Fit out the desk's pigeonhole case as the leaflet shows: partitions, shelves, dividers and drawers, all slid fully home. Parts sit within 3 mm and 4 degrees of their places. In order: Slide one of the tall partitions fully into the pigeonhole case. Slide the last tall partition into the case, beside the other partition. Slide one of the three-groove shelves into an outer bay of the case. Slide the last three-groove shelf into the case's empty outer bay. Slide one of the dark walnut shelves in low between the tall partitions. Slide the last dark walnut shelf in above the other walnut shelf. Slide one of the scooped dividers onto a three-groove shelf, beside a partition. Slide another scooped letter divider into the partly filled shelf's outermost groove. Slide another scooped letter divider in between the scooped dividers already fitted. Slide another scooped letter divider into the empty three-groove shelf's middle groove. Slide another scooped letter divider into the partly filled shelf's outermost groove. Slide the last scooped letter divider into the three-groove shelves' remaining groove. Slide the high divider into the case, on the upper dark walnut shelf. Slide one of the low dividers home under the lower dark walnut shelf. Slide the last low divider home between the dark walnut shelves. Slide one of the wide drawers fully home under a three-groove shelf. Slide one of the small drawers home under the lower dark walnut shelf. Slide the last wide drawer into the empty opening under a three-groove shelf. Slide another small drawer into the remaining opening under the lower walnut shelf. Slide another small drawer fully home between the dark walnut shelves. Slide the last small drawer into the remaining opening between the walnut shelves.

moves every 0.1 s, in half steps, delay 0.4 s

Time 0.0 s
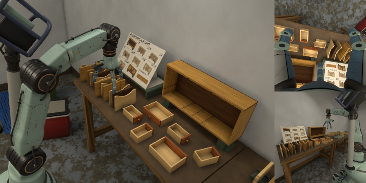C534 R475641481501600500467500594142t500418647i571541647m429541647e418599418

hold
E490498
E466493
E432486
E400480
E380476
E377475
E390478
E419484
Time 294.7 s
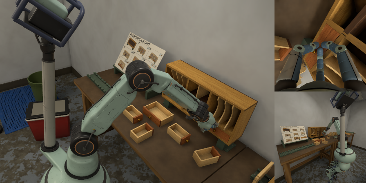C534 R613700469552576538561435546007t500488647i510506647m490506647e508605437

R500504468480458501500m498501500
R506508472480458501500
R509508476480458501500
R511508476480458501500
R513508477480458501500
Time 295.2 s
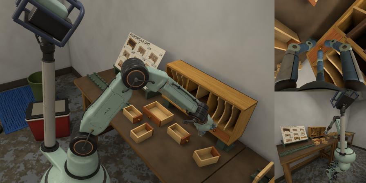C534 R605697460543581541548441565027t500479647i518511646m481511647e503601433

R513506477481458499500
R511506476481458499500
R509508476480458501500
R508508475480458501500
R509506476480458501500
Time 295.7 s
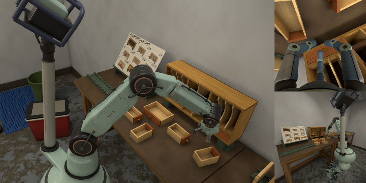C534 R607699453526589539516457589027t500478647i519511646m481511646e511606430

R512506479480458501500
R515508482480458501500
R519508484480458501500
R523508490478460500500
R526508493478458500500
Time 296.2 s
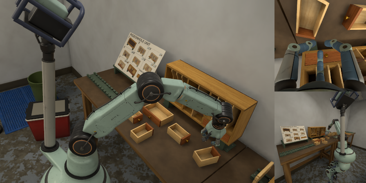C534 R609701445511595529478474594027t500478647i519511646m481511646e519613429

R527508496478460500500
R527508496480462501500
R522506498483468500500
R517506500487478499500
R508502501494488500500
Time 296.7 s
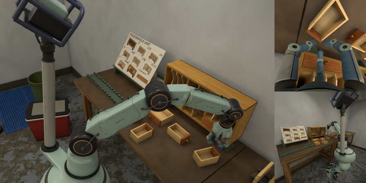C534 R615703441502599511442492581027t500478647i519511646m481511646e528624430

hold
hold
hold
R499522497
R497544497
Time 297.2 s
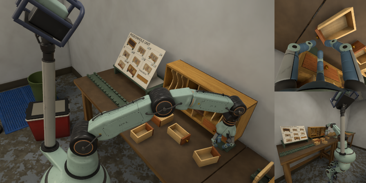C534 R620705441500600500426500567027t500478647i519511646m481511646e533634433

R499552497
R499550497
R499544497
R498536499
R500532500
R500526500
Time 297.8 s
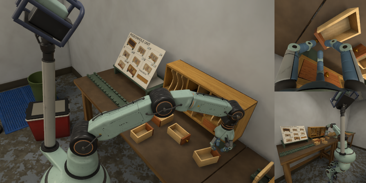C534 R619712440500600500426500567027t500478647i519511646m481511646e534635433

R500518500
hold
hold
hold
Rt500506500i496498500m504498500
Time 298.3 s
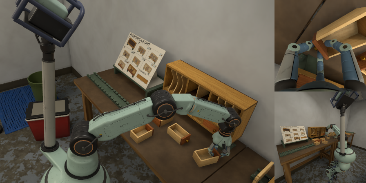C534 R619722440500600500426500567027t500478647i519511646m481511646e535638433

hold
Rt500506500i496498500m504498500
Rt500506500i496497500m504497500
Rt500501500i496497500m504497500
Ri498499500m500499500
Rt500508496i492495495m509495495
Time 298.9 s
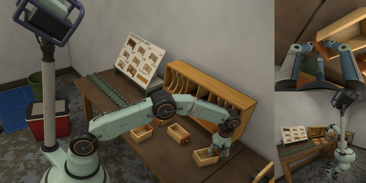C534 R619723440500600500426500567020t500483647i516509647m484510647e535638433

Rt500516492i484491490m517491490
Rt500521489i478488485m523487485
Rt500519490
R500494500
R500484500i479487486
R500466500t500516491
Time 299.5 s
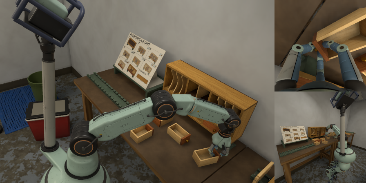C534 R619723440500600500426500567013t500487647i513507646m487508646e535638433

R500446500
R497428497500506500500
R494416493500516500500
R489432489501528503500
R487464484501540503500
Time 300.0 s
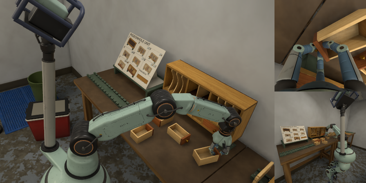C534 R619719440500600500426500567010t500489646i512507646m488507646e535637433

R487486484499548502500
R485494483499550502500
R485496483501548503500
R485498483501548503500
R484498485499548502500
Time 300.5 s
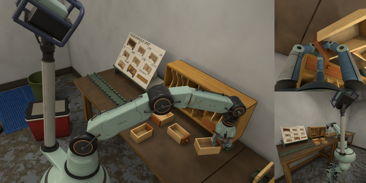C534 R617703437500600501441500581010t500489646i512507646m488507646e531630432

R485498488499548502500
R486498486499548502500
R488500487500548500500
R488500487500548500500
R488500487499548502500
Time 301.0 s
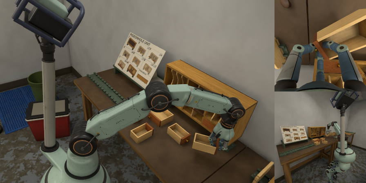C534 R613702433499600501485499599010t500489646i512507646m488507646e528624430

R488500487501550503500
R488500487502548501500
R488500487500548500500
R485500488500548500500
R485498488499548502500
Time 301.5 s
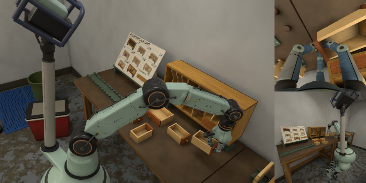C534 R609702430499600501531499595010t500489646i512507646m488507646e525620429

R486498486499550502500m521489486
R486500486502548501500
R486500486502548501500
R486500486500548500500
R487500489500548500500
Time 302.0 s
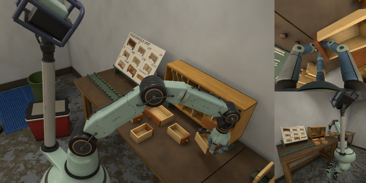C534 R606702426500600502571499571010t500489646i512507646m488507646e522616428

R489500489500548500500
R492502488500548500500
R492500488500548500500
R493500491503548499500
R497502492503548499500
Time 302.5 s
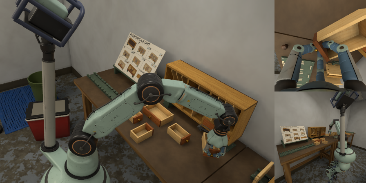C534 R602702422501600502595498531010t500489646i512507646m488507646e519613426

R498504493501548498500
R498504495501542498500
R500500496501532498500
R499500497501520498500
R499500497500508500500
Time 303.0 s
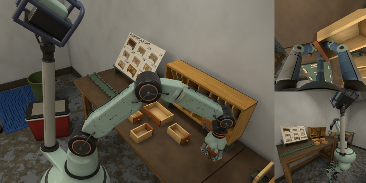C534 R600702420503600503599498485010t500489646i512507646m488507646e517611425

R500500500
Ri478487485m522490486
hold
B500501500
B501505500
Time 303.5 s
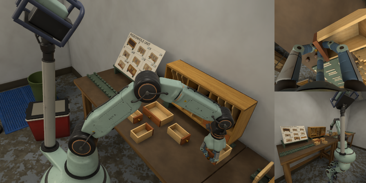C534 R600703419505600502592497460010t500489646i512507646m488507646e516610425

B502510500
B503515500
B503519500
B504523501
B505527501
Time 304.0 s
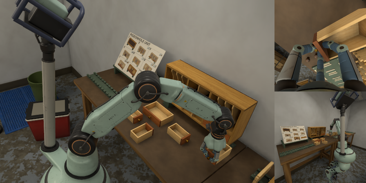C534 R600703419504600502592497460010t500489646i512507646m488507646e515610426

B506530501
B506532500
B507535500
B507536501
B507536501
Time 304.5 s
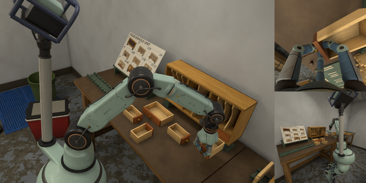C534 R593703428504600502592497461010t500489646i512507646m488507646e509610435

Rt500515492 B507536501
B506535500
B506534500
B506532501
B506529501
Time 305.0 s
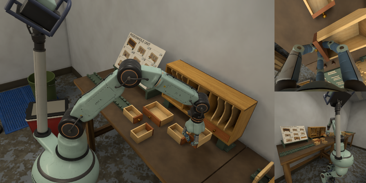C534 R581703445504600502592497461010t500489646i512507646m488507646e497610451

B505525500
B504521500
B503516501
B502512501
B501507500
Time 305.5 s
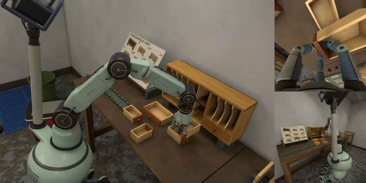C534 R570703460504600502592497461010t500489646i512507646m488507646e486610466

hold
hold
hold
hold
hold
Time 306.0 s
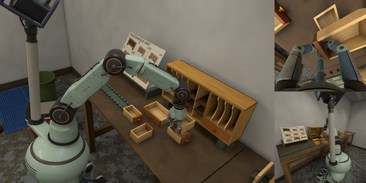C534 R565703467505600502592497461010t500489646i512507646m488507646e481610473

hold
R502500501
R512500507500502500500
R525498512
R530498516
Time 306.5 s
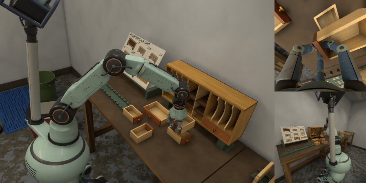C534 R565703467504600502592497461010t500489646i512507646m488507646e481610473

R526500517
R515500512501502498500t501515492i477488484m522491486
R505498504
hold
hold
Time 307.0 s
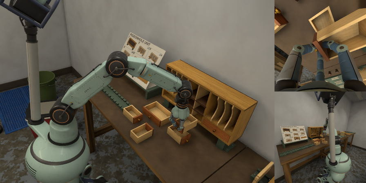C534 R570703469504600502592497460010t500489646i512507646m488507646e484613474

R506498502500498500500
R509498506
R512498509500498500500
R512498509500498500500
R512498509500498500500
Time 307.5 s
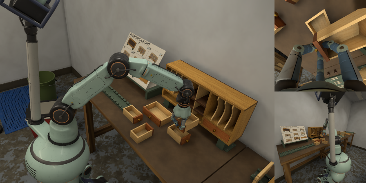C534 R572703471505600502591496459010t500489646i512507646m488507646e485615474

R510498508500498500500
R506498507500498500500
R505498504
hold
R502500501
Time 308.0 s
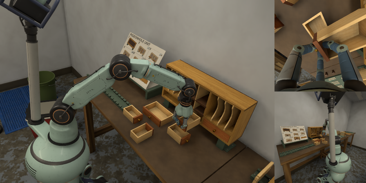C534 R575702473504600502592497461010t500489646i512507646m488507646e488617474

hold
hold
R500498500
hold
hold
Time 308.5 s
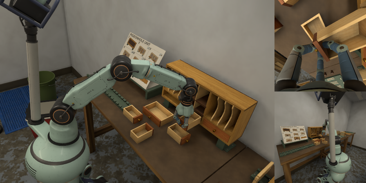C534 R576702474504600502592497462010t500489646i512507646m488508646e489618475

hold
R501498503
R506498507
R510498508
R512500509
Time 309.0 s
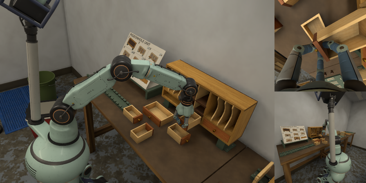C534 R576702474504600502592497462010t500489646i512507646m488508646e489618475

R512500509t501514493m523492486
R507500505
hold
hold
R515498510
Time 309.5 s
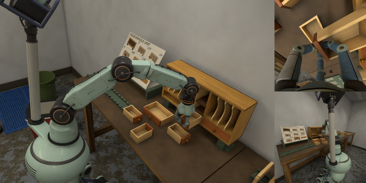C534 R578702475504600502592497462010t500489646i512507646m488507646e490620475

R530500523500498500500
R535502527
R532500523t501510494i483490489m518493490
R518500514t500504498i494496497m506498497
Rt500499500i501500500m499501500
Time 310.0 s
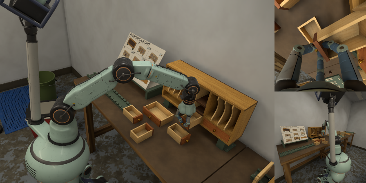C534 R580702477504600502592497462010t500489646i512507646m488508646e492622476

Rt500497500i503502500m498502500
Rt500495500i504502500m496503500
Rt500490500i506504500m494504500
Rt500491500i505502500m494503500
Rt500495500i502501500m495502500
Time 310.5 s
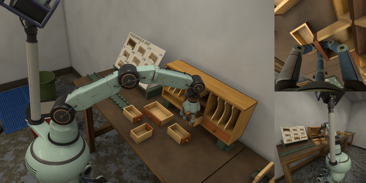C534 R586702481504600501593497463012t500488646i513508646m487508646e497631477

R500496500t500499500m499500500
R500472500t500501500m502499500
R499450497503500499500t500506500i496498500m504498500
R493458497509500488500t500510500i492495500m509494500
R484478496517502479500t500502499i498498499m503498499
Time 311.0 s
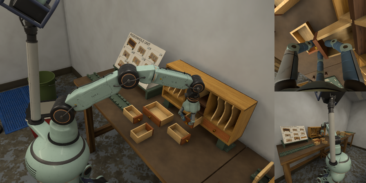C534 R586702481504600502593497463030t500477646i519511646m480512646e497630477

R475494497523502470500t500508496i490494495m511494495
R474502496527500465500t500503500i497498500m504498500
R474506496527500463500t500502502i499500502m501499502
R476508495527502463500t500500502i501501503m499500503
R478506496525502469500t500504499i495497498m505497498
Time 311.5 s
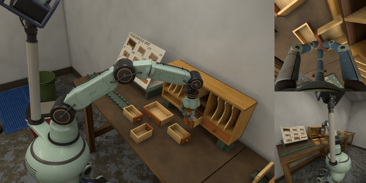C534 R585694481512599508592492462016t500485646i514508646m486508646e490621476

R481506495521502474500t500512494i485492491m515492491
R483506495518502475500t500500501i500500501m500500501
R484506498518500477500t500496502i504502503m496502503
R486506499518500477500t500496502
R490508498517500479500
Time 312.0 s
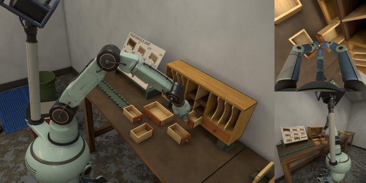C534 R579695481543585531586472457008t500488646i510506646m490506646e474604472

R500526504514500482500
R516542513509500488500
R537532527504500495500
R551514540
R556502544
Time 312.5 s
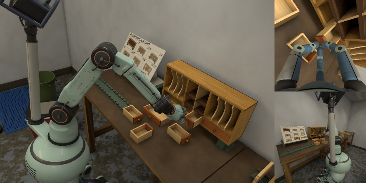C534 R575696481560567544578462451007t500488647i510506647m490505647e470601470

R555500541
R541500531
R530500523
R522498515
R515498512
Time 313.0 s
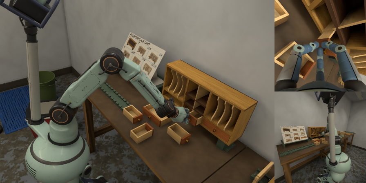C534 R585702488564562546576460449007t500488647i510505647m490505647e479608472

R508500507
hold
Ri501501500
hold
hold
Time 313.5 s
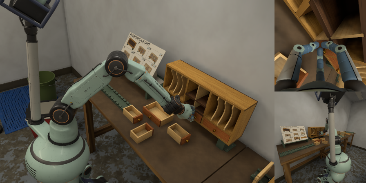C534 R594702494564562546576460449007t500488647i510506647m490505647e483612474

hold
R476488490i502501501
R452478481498496499500t500495500i507504501m495503500
R442480488490482498500t500491500i509505501m492505500
R445492504481468499500i507504500
R454500514475460497500
R459504516474458496500
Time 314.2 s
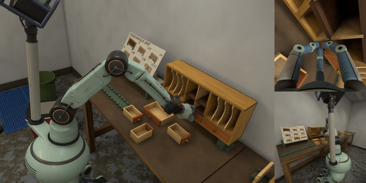C534 R592701494564561546576460449008t500488647i510506646m490505647e482611474

R461506517473456498500
R460506519475456499500
R462504519475456499500
R463504518475458499500
R463504518475456499500
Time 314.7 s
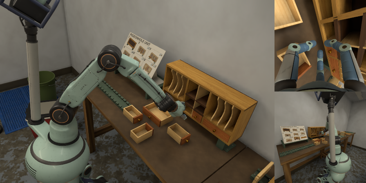C534 R577699495552568551585451480026t500479647i518511647m482510647e475605473

R462504519475456497500
R463504518475458497500
R463504518475458499500
R462504519475456499500
R463504518475456499500
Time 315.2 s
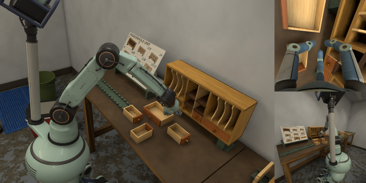C534 R566701500532580550582450528026t500479647i519511647m482510647e473603475

R461504517475456499500
R461504517474456500500
R463502518474458500500
R465502518477458499500
R465504518477456499500
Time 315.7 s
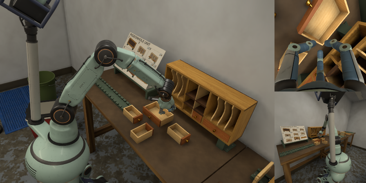C534 R555702504516591539560460569026t500479647i519511647m482510647e470602479

R463504518476456501500
R463504518474456500500
R466504516477458499500
R471502512481466499500
R479502509487476501500
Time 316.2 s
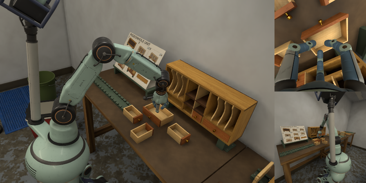C534 R545704509504598520525479595026t500479647i519511647m482510647e467601485

R490502505493486502500
hold
R500500500
hold
R500504500
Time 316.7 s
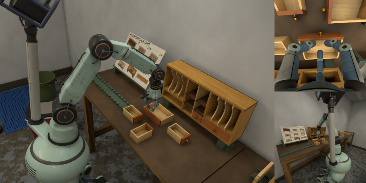C534 R536704512500600501491499600026t500479647i519511647m482510647e463600489

R500522500
R500542500
R500550500499500497500
R498550499
R497544501
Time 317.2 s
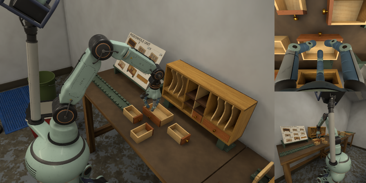C534 R536705512500600500489500599026t500479647i519511647m482510647e463600490

R500536500
R500532500
R500528500
R500518500
hold
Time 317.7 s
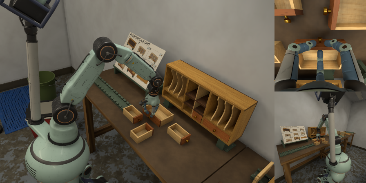C534 R536718512501600500489500599026t500479647i519511647m482510647e468603492

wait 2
Rt500506500i495497500m505497500
hold
Rt500506500i495497500m505497500
Rt500500499i495497500m506497500
Rt500504498i495497497m506497497
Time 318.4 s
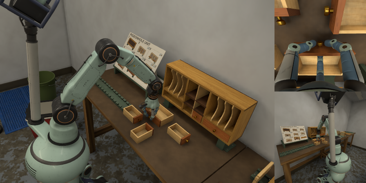C534 R536723512501600500489500599026t500479647i519511647m482510647e470606493

Rt500512494i486492491m515492491
Rt500520490i478488485m521488485
Rt500515493i483490490m517490489
R500494500
R500484500
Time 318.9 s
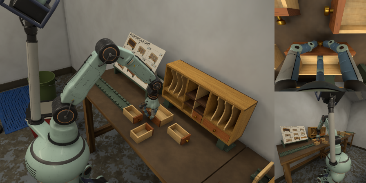C534 R536723512501600500489500599016t500483647i514508647m487507648e470606493

R500464500
R500440500
R500422496501500498500
R500418485502500494500t500515492i482489488m519488487
R510438491t500517491i479488486m521487485
